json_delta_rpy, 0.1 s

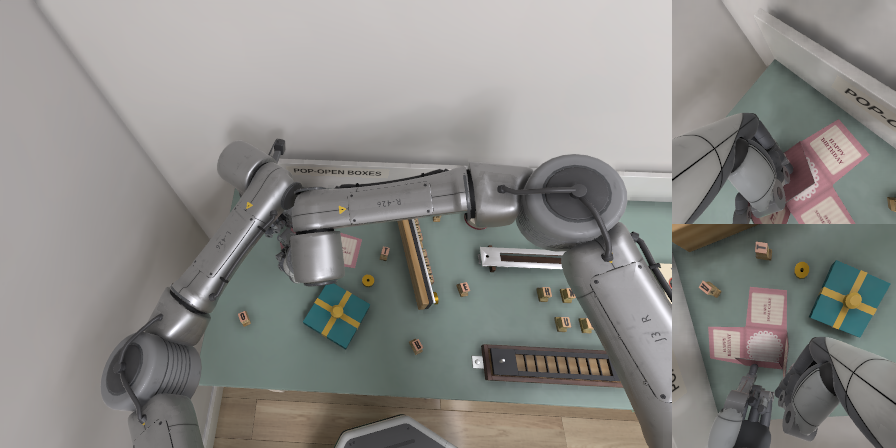R 664 148 90, 79 46 -40, -35 -20 -92, 0, tips 23 48 87, 19 52 134, 6 47 80, -11 44 71. L 710 117 47, -32 -57 -75, -37 -65 66, 0, tips 22 -47 87, 19 -52 134, 7 -47 80, -11 -44 72. Base. Camera 323 110 784, 45 -10 -89, -24 -97 -1

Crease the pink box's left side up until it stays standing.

{"left": {"position": {"x": -1.3, "y": -2.7, "z": -7.3}, "rotation": {"roll": 0.1, "pitch": -0.1, "yaw": 2.4}}}
